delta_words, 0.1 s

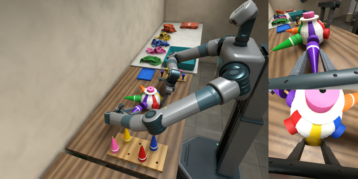R 183 863 1014, -25 97 6, 23 0 97, 56. L -34 854 901, 61 43 67, 74 0 -67, 45. Base. Camera 930, -3 59 81, 100 5 0

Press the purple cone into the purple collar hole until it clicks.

R right 1 up 1 tipaway 0 close 6 L right 5 down 4 away 6 tipaway 1 close 2 B500500500
